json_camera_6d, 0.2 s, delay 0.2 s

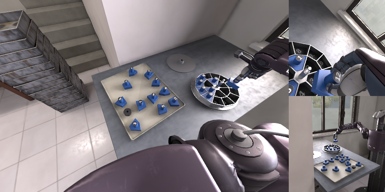R 460 -83 468, 0 54 84, 84 -45 29, 18, tips 13 23 104, 20 55 106, 5 54 105, -8 35 50, -18 34 45. Base. Head -20 57. Camera 516, 0 -54 -84
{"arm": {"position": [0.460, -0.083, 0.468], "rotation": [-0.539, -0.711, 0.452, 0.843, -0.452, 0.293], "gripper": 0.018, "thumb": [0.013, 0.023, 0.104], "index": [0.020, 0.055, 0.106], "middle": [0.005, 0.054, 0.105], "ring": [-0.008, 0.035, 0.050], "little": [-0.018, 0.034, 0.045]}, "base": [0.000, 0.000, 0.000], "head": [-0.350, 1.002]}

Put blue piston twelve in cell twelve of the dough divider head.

{"arm": {"position": [0.520, -0.027, 0.497], "rotation": [-0.349, -0.789, 0.505, 0.937, -0.294, 0.189], "gripper": 0.004, "thumb": [0.014, 0.030, 0.103], "index": [0.020, 0.050, 0.105], "middle": [0.005, 0.051, 0.104], "ring": [-0.009, 0.035, 0.050], "little": [-0.018, 0.034, 0.045]}, "base": [0.000, 0.000, 0.000], "head": [-0.349, 1.002]}
